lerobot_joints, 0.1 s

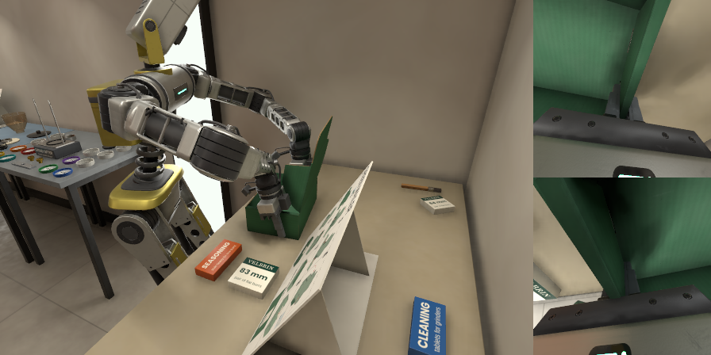R joints 82 36 -117 113 54 -67 107, 391 -144 19, 24 -7 -97, 28 96 0, 9. L joints 67 27 -88 89 66 -79 48, 459 86 36, 7 -2 -100, 28 96 0, 9. Torso joints 427. Base. Camera 420 -877 548, -8 90 -43, 100 7 -4
{"right_j1.pos": 81.6, "right_j2.pos": 35.8, "right_j3.pos": -117.5, "right_j4.pos": 113.0, "right_j5.pos": 54.3, "right_j6.pos": -66.8, "right_j7.pos": 106.6, "right_grip.pos": 8, "left_j1.pos": 66.5, "left_j2.pos": 26.5, "left_j3.pos": -87.6, "left_j4.pos": 89.0, "left_j5.pos": 65.8, "left_j6.pos": -78.7, "left_j7.pos": 48.1, "left_grip.pos": 8, "t1.pos": 427.1, "forward.pos": 0.0, "left.pos": 0.0, "turn_left.pos": 0.0}

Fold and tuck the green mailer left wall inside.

{"right_j1.pos": 80.8, "right_j2.pos": 35.1, "right_j3.pos": -118.0, "right_j4.pos": 112.5, "right_j5.pos": 52.4, "right_j6.pos": -66.5, "right_j7.pos": 107.5, "right_grip.pos": 7, "left_j1.pos": 64.3, "left_j2.pos": 28.5, "left_j3.pos": -88.8, "left_j4.pos": 92.3, "left_j5.pos": 59.4, "left_j6.pos": -73.9, "left_j7.pos": 51.1, "left_grip.pos": 7, "t1.pos": 425.9, "forward.pos": 0.0, "left.pos": 0.0, "turn_left.pos": 0.0}
